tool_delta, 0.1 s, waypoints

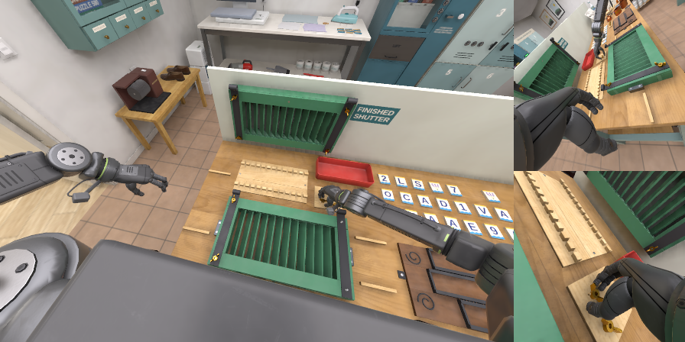R 285 668 316, 0 100 0, -21 0 98, 27, tips 12 20 104, 20 59 106, 5 59 105, -8 33 56, -18 33 50. L -329 477 259, 0 100 0, -95 0 -31, 53, tips 13 -6 104, 20 -72 105, 6 -72 105, -8 -34 55, -18 -33 50. Base. Camera 688, 0 82 57, 100 0 0

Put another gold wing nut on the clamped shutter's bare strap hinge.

R500500501500500499500t500498500i500500499m500498500r500500500l500500500 L500500500500500500501t500500500i500500500m500500500r500500499l500500499 B500499500
